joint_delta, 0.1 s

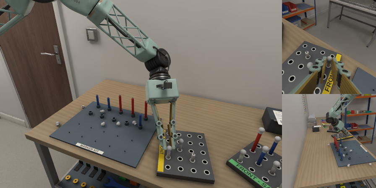R joints 3 52 80 -50 68 128, 897 -282 73, -15 -71 -69, -98 22 -1, 16. Torso joints 77. Base. Camera 639 -701 547, 30 82 -48, 94 -33 1

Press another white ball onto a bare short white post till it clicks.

R500500500500500500511 B500500500
